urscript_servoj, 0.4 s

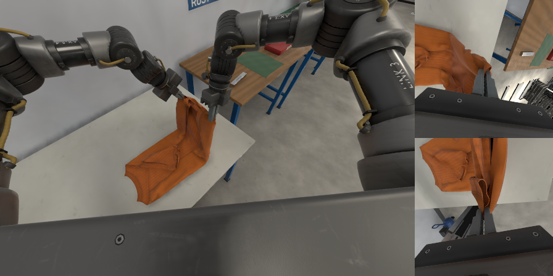R joints 103 12 -109 91 -66 29 -49, 491 -57 284, -25 17 -95, 61 -74 -29, 5. L joints 96 23 -102 92 -52 -4 18, 630 69 282, 32 -38 -87, 55 -67 50, 3. Torso joints 852. Base. Head -5 58. Camera 119 -6 733, 53 -5 -85, -9 -100 0
servoj([1.8018, 0.2061, -1.8974, 1.5879, -1.1571, 0.5044, -0.8495]) # right
rq_move(244) # right
servoj([1.6766, 0.4038, -1.7861, 1.6039, -0.8991, -0.0777, 0.3211]) # left
rq_move(247) # left
set_torso([0.852])
set_base([0.000, 0.000, 0.0000])
set_head([-0.0875, 1.0126])

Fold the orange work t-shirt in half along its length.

servoj([1.8109, 0.3226, -1.9025, 1.6901, -1.1441, 0.4772, -0.7855]) # right
rq_move(251) # right
servoj([1.6685, 0.2865, -1.7774, 1.5031, -0.8905, -0.0391, 0.2694]) # left
rq_move(252) # left
set_base([0.000, 0.000, 0.0765])
